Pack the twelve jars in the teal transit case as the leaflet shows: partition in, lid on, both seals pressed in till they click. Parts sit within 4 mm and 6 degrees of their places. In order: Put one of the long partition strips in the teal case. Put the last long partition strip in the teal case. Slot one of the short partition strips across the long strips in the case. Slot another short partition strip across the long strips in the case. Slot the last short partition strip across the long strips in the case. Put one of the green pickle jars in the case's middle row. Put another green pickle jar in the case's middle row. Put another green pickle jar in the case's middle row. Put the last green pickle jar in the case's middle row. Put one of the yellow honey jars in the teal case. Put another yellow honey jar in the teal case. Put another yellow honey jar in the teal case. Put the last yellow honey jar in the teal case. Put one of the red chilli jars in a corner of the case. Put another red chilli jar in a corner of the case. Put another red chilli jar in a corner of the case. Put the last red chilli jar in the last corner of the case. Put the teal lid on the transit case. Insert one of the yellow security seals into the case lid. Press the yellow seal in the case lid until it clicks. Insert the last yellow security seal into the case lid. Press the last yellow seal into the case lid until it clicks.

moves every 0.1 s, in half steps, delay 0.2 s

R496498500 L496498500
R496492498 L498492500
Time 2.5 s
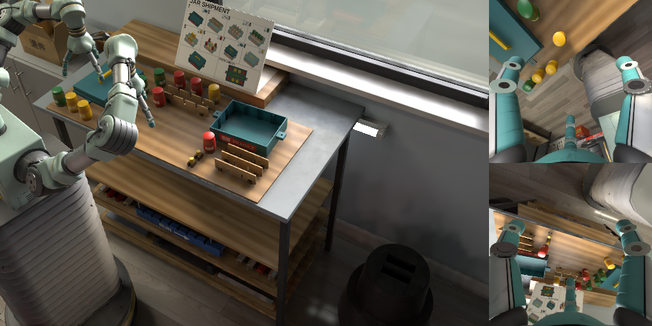C546 R406775578500600500427500568142t500418647i571541647m429541647e408738511 L350789657500600500573500432142t500582647i571459647m429459647e285748677

R496478498e500480506 L498478500e504482500
R498460498e500462504 L498460498e504464500
R498446500e502448506 L496446498e502450502
R496448500e504448506 L496448498e502450502
R496460500e504462506 L496462498e502464502
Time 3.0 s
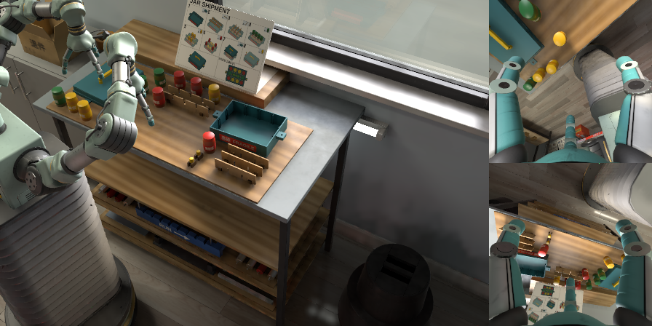C546 R406771578500600500427500568142t500418647i571541647m429541647e408733511 L350784657500600500573500432142t500582647i571459647m429459647e285743676

hold
hold
L498498500
hold
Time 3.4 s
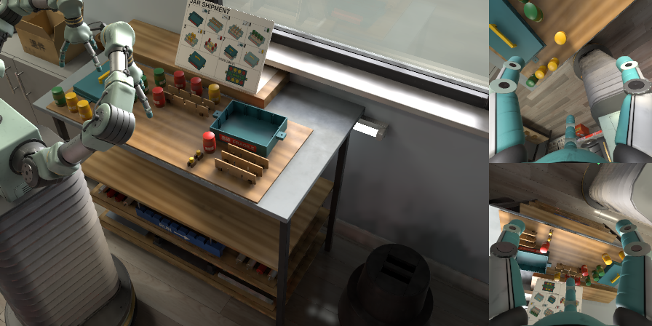C546 R406765578500600500427500568142t500418647i571541647m429541647e408728511 L350779657500600500573500432142t500582647i571459647m429459647e285738677

R496496498
hold
B501499500
B504494498
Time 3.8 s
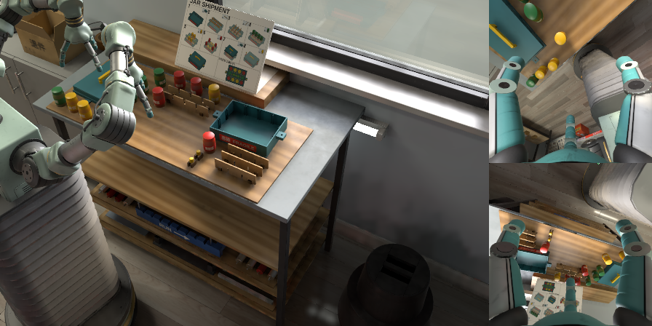C546 R406765578500600500427500568142t500418647i571541647m429541647e408728511 L350779657500600500573500432142t500582647i571459647m429459647e285738676

B509486494
B514478490
B519470487
B524462484
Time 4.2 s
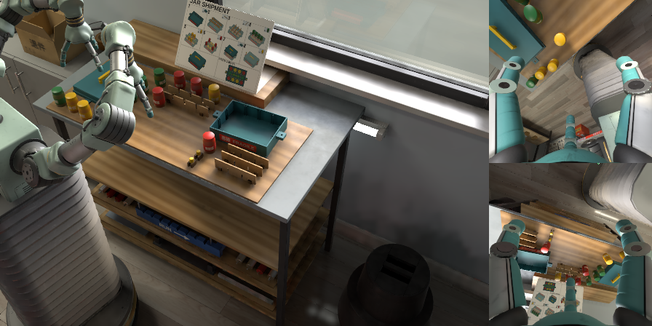C546 R409765577500600500428500569142t500418647i571541647m429541647e413728509 L354778657500600500572499431142t500582647i571459647m429459647e293738676

B529455481
B532449479
B534445477
B536441475
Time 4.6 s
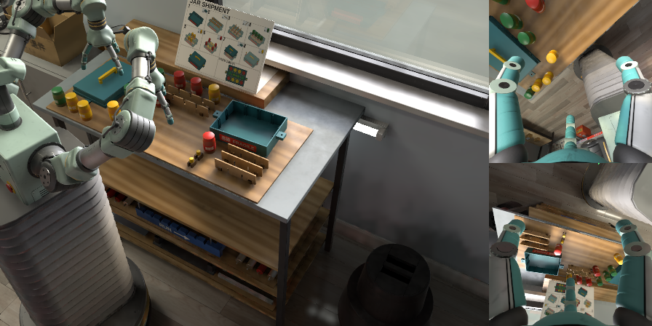C546 R430765568500600500431500572142t500418647i571541647m429541647e431728499 L378779650500600500569500428142t500582647i571459647m429459647e319738671

B538438474
B539437473
B540437473
B539438474
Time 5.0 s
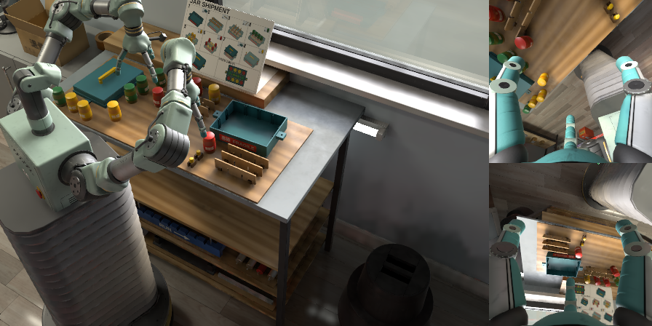C546 R457765552500600500436500577142t500418647i571541647m429541647e454728483 L412779638500600500564500423142t500582647i571459647m429459647e355738663

B537441476
B534445477
B532449478
B529454481
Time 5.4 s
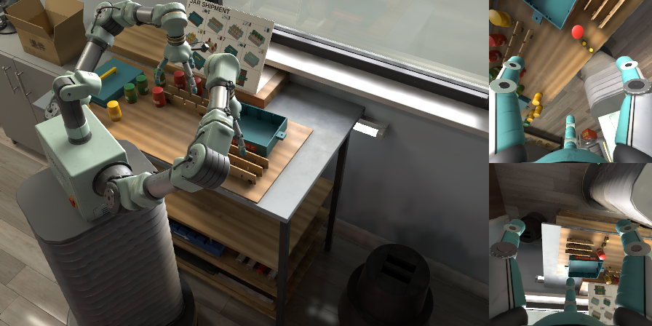C546 R486766534499600500442500582142t500418647i571541647m429541647e476728466 L447779622499600500558500419142t500582647i571459647m429459647e390738653

B525461484
B520469487
B514477490
B509486493
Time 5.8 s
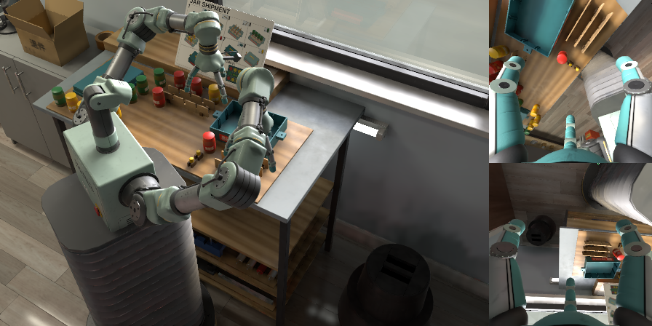C546 R505765520500600500446499584142t500418647i571541647m429541647e491728454 L471779610499600500554500416142t500582647i571459647m429459647e413738645

B504494497
hold
hold
hold
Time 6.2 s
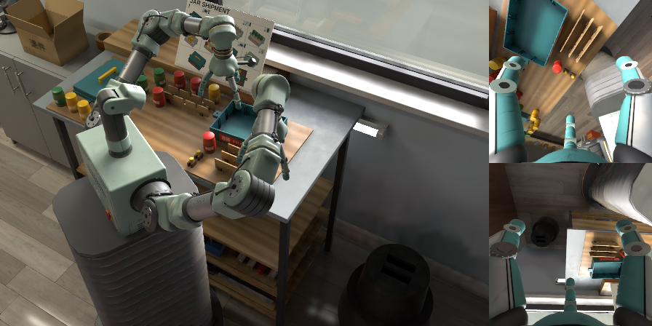C546 R510765515500600500448500585142t500418647i571541647m429541647e494728451 L477778606500600500552500415142t500582647i571459647m429459647e419738643

hold
hold
hold
hold
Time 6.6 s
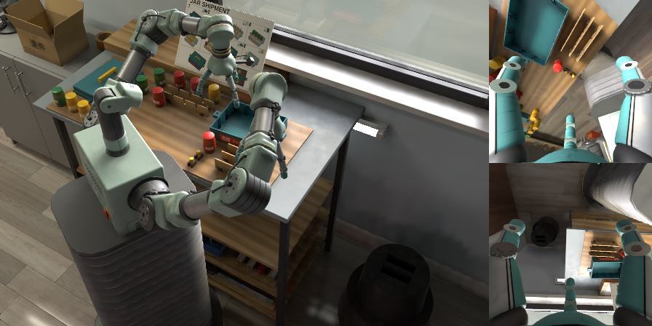C546 R510765516500600500448500585142t500418647i571541647m429541647e494728451 L477779607500600500552500415142t500582647i571459647m429459647e419738642

hold
R504496494 L487506513500490500500t500496500i496502500m504502500
R515498485 L480516527500478500500t500488500i489506500m511506500
R534498472 L467534554500458500500t500488500i490506500m510506500
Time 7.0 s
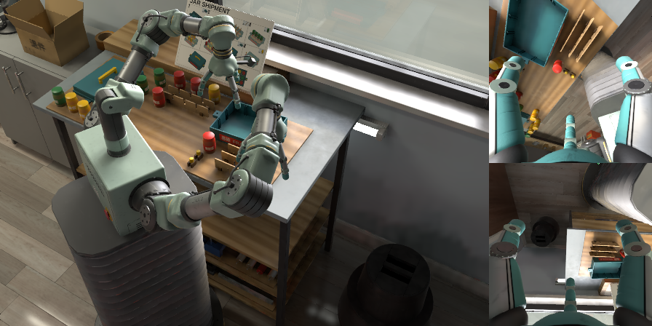C546 R510765516500600500448500585142t500418647i571541647m429541647e494728450 L477779607500600500552500415142t500582647i571459647m429459647e419738643

R544498463 L454546575500442500500t500491500i491506500m509505500
R542498463 L443556590500430500500t500494500i491506500m509506500
R530498472 L440560596500424500500t500495500i490505500m510506500
R515496483 L438560596500422500500t500495500i490505500m509505500
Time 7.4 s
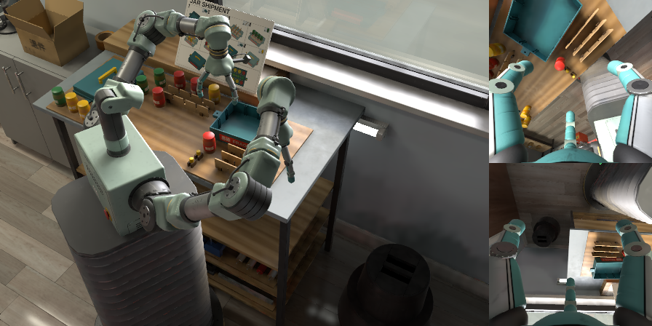C546 R516765511500600500448499585142t500418647i571541647m429541647e493729447 L472785616500600500572500431119t500568647i558467647m442466647e411745651

L438562598500422500500t500493500i490505500m510505500
L438560596500422500500t500492500i490506500m510506500
L440562596502422500500t500492500i490506500m510506500
L440560596502422500500t500492500i490506500m510506500
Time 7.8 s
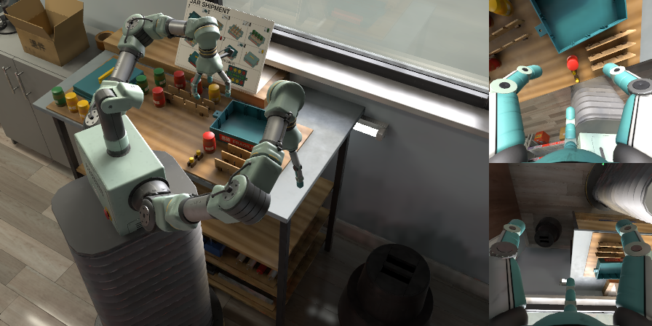C546 R519765508500600500448500585142t500418647i571541647m429541647e493729447 L461796633500600500596500471095t500560647i546473647m454473647e397755661

L440562596502424500500t500492500i490506500m510506500
L440560596500424500500t500492500i489506500m511506500
L440560596500424500500t500489500i489506500m511506500
L442560596500422500500t500488500i489507500m511506500
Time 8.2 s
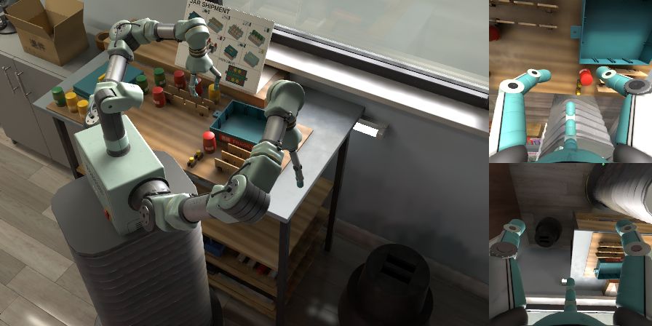C546 R519765508500600500448500585142t500418647i571541647m429541647e493729447 L450808651500600500598500522066t500548647i532481647m468481647e383764666

L442562596502422500500t500488500i490506500m511506500
L442562594502422500500t500487500i495503500m505503500
L441562592502426500500t500487499i496502499m504503499
L443562588500438500500t500493499
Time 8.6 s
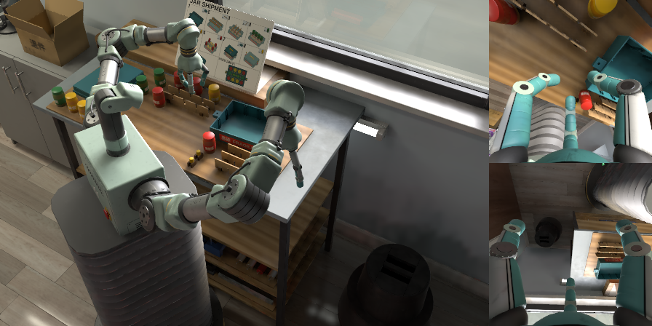C546 R519765508500600500448500585142t500418647i571541647m429541647e493729447 L441818666500600500581500559040t500535647i521488647m479488647e371773668

L449562581500454500500t500494497i489507495m512507495
L461554558500474500500t500497500i499501500m501500500
L478542535t500497501
L491524513
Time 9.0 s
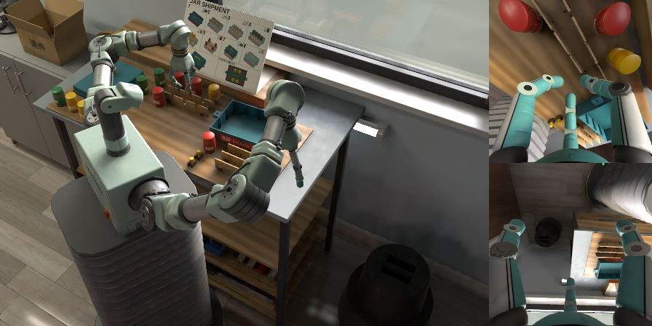C546 R519765508500600500448500585142t500418647i571541647m429541647e493729447 L431830682500600499553500585021t500523645i514492645m486492645e363780668

L498508502502500500500t500497499i495503498m505503498
Lt500499500i501499500m499500500
hold
hold
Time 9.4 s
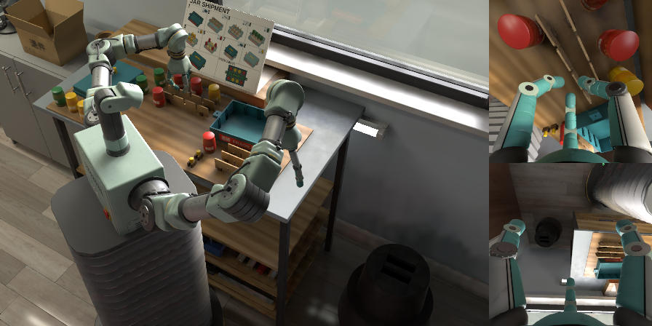C546 R519765508500600500448500585142t500418647i571541647m429541647e493729447 L430833685500600500553500585021t500521646i515492645m485491645e362781668

hold
hold
R498498496 L498496496
R498496496 L498494494
hold
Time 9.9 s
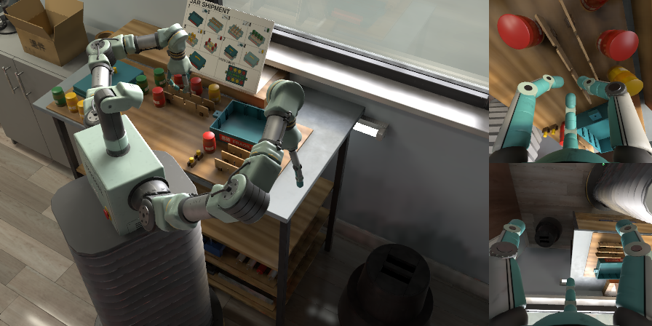C546 R519765508500600500448500585142t500418647i571541647m429541647e493729447 L430833684500600500553500585026t500521646i518490646m482490646e362781668

hold
hold
hold
L498510498
L498524498
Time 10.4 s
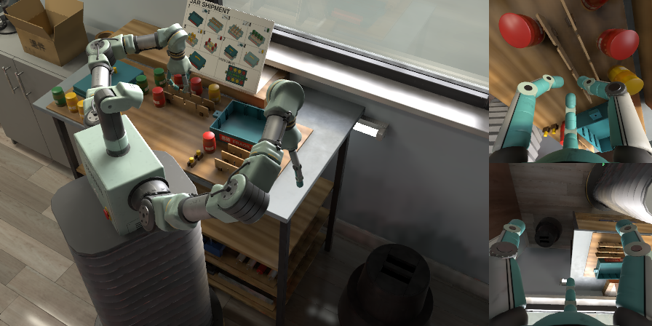C546 R519765508500600500448500585142t500418647i571541647m429541647e493729447 L430833684500600500553500585026t500521646i518490646m482490646e361781668

L498546496
L498558496
L498562496
L498556498
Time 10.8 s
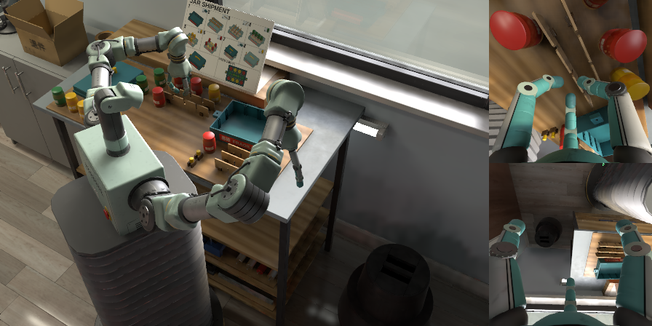C546 R519765508500600500448500585142t500418647i571541647m429541647e493729447 L430840684500600500553500585026t500521646i518489646m482490646e361783668

L498544498
R498498496 L498534498
L498520498
hold
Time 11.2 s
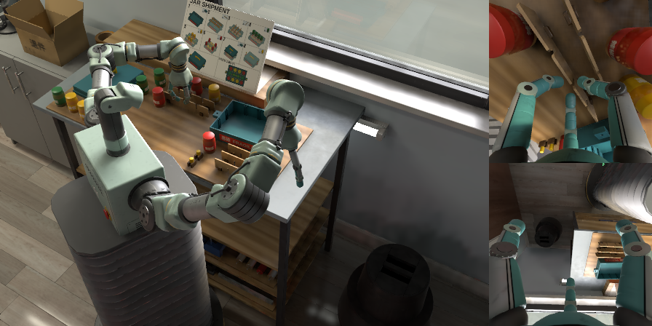C546 R519765508500600500448500585142t500418647i571541647m429541647e493729447 L430849684500600500553500585026t500521646i518489646m482490646e361787668

hold
L500496498
hold
Lt500496500i497502500m503501500
L500498498m503502500
L502498498t500495500i497502500m504502500
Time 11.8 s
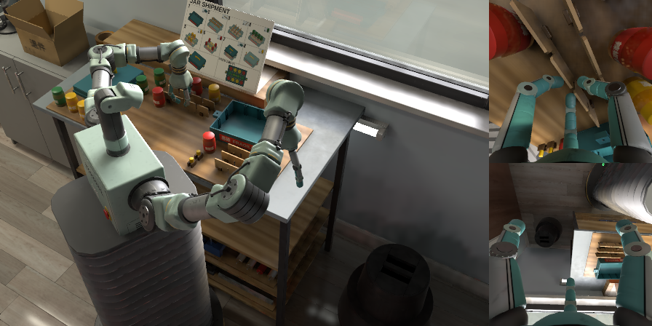C546 R519765508500600500448500585142t500418647i571541647m429541647e493729447 L430850684500600500553500585024t500520646i518490646m482490646e361787668

Lt500495500i496502500m504502500
Lt500495500m504502500
Lt500495500i496502500m504502500
Lt500495500i496502500m504502500
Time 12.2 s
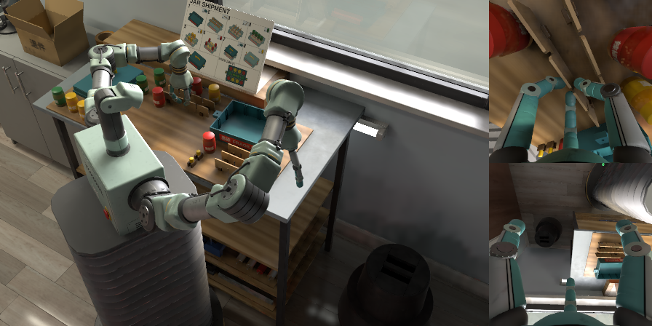C546 R519765508500600500448500585142t500418647i571541647m429541647e493729447 L430850684500600500553500585012t500513646i513492646m488493646e361787668

Lt500495500i496502500m504502500
Lt500501500i498501500m504503500
Li501500500m505504500
L498496498t500501499m505504499
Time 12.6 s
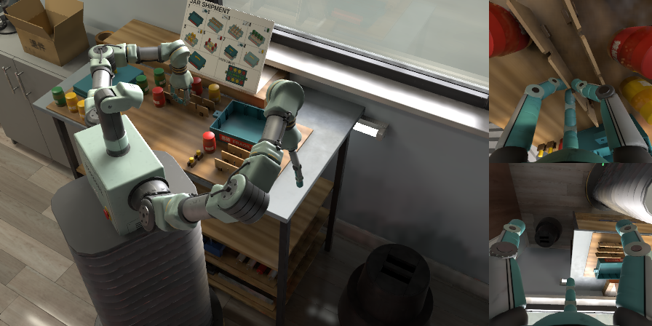C546 R519765508500600500448500585142t500418647i571541647m429541647e493729447 L430850684500600500553500585007t500511647i510493647m490493647e361787668

L498484498t500498499i499501499m502502498
L500468498t500487494i485509491m514509490
L504440496t500477486i473516480m525515478
L511418491t500471480i469518472m532520469
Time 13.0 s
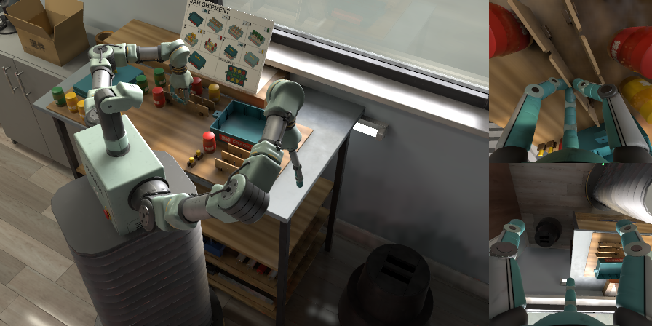C546 R519765508500600500448500585142t500418647i571541647m429541647e493729447 L430848684500600500553500585003t500511647i508495645m494495646e361787668

L535408480500498500500t500473481m530519471
L562414466m530519470
L589438453500498498500
L607464443500496498500
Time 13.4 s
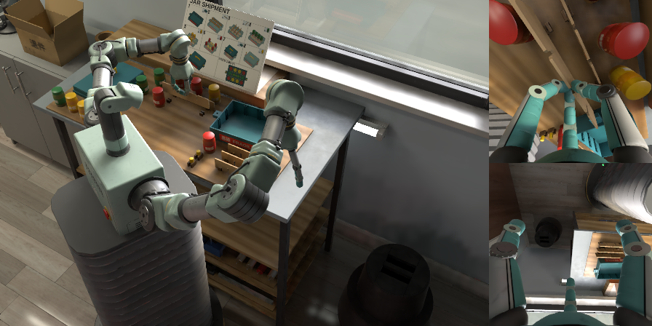C546 R519765508500600500448500585142t500418647i571541647m429541647e492729447 L435835682501600500552500585000t500509645i505496644m495495645e366782668

L617482439
L621490439498496498500
L620492437498498496500
L618494437498498496500
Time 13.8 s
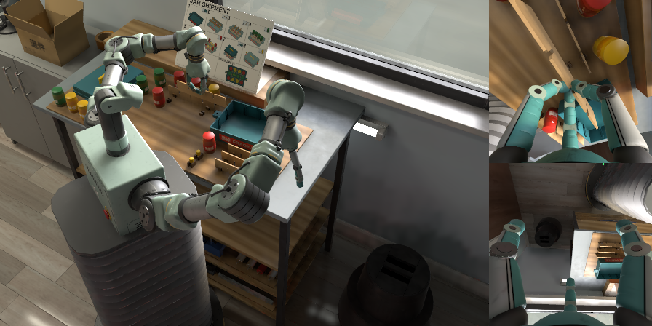C546 R519765508500600500448500585142t500418647i571541647m429541647e493729447 L455830672501600500550500586000t500509645i505496644m495495645e384779669

L618494437500498496500
L619492439500496496500
L619492439500496496500
L617494439500496496500
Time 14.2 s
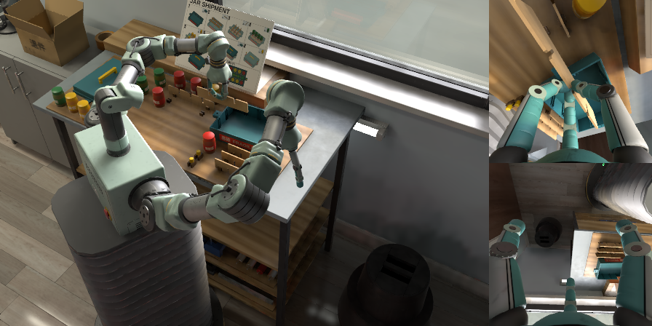C546 R519765508500600500448500585142t500418647i571541647m429541647e492729446 L476829662503600499549499587000t500509645i505496644m495495645e404778665

L609500443
L595506450500498498500
L564514466
L535520480
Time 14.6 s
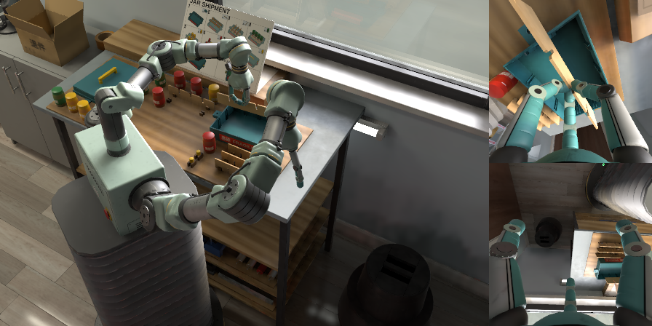C546 R519765508500600500448500585142t500418647i571541647m429541647e492729446 L495829652504600499547499588000t500509645i505496644m495495645e422778657

hold
hold
L498500500500500498500
hold
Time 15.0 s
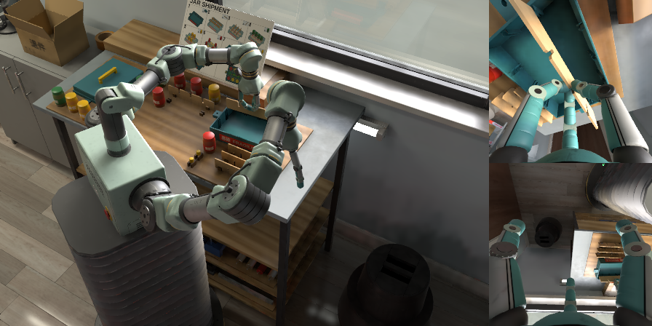C546 R519765508500600500448500585142t500418647i571541647m429541647e492729446 L500832650504600499547499588000t500509645i505496644m495495645e427780654

hold
hold
hold
hold
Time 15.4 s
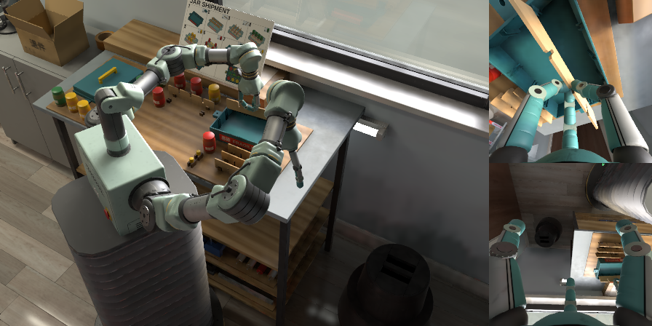C546 R519765508500600500448500585142t500418647i571541647m429541647e492729446 L500832650505600499547499588000t500509645i505496644m495495645e427780654

hold
L494496500
L494496502
hold
L496498500
hold
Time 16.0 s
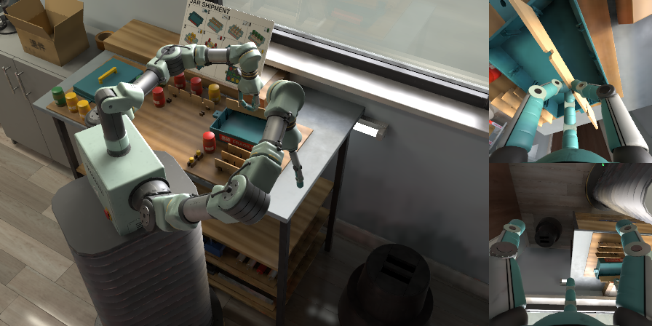C546 R519765508500600500448500585142t500418647i571541647m429541647e492729446 L500832650505600499547499588000t500509645i505496644m495495645e427780655

hold
L496506500500498500500
L496514500502494502500
L496520500
L498518498
L494512500
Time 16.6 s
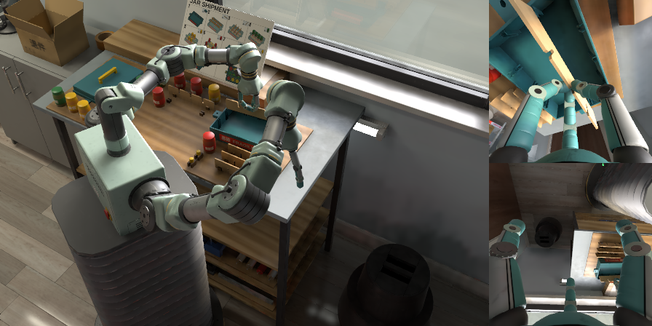C546 R519765508500600500448500585142t500418647i571541647m429541647e492729446 L500834650504600499545499589000t500509645i505496644m495495645e427781655

L488508503
L490506505500500502500
L494510502502500504500
L498514500502500508500
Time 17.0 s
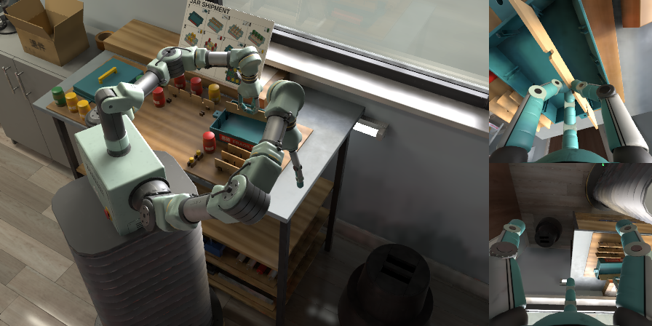C546 R519765508500600500448500585142t500418647i571541647m429541647e492729446 L499836650504600500545499589000t500509645i505496644m495495645e426782655

L500516498504500508500
L500512498
hold
hold
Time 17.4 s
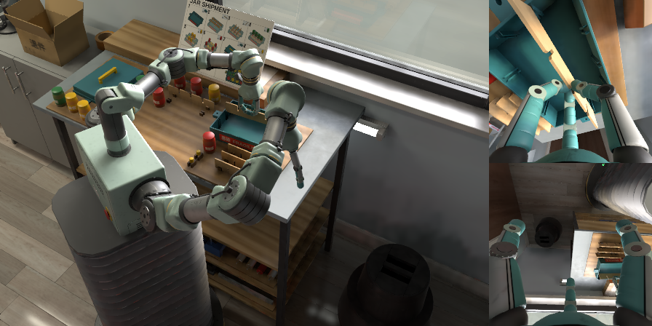C546 R519765507500600500448500585142t500418647i571541647m429541647e492729446 L500839650500600501545499589000t500509645i505495644m495495645e429783653

hold
L496508500
L496522500
L496538500
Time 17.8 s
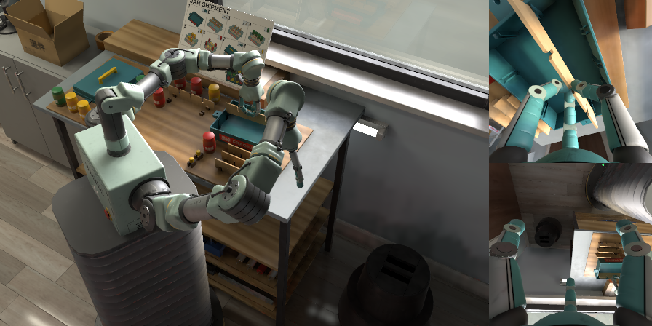C546 R519765508500600500448500585142t500418647i571541647m429541647e492729446 L500840650500600502545499589000t500509645i505495644m495495645e429783653

L498544500
L498542500
L496534500
hold
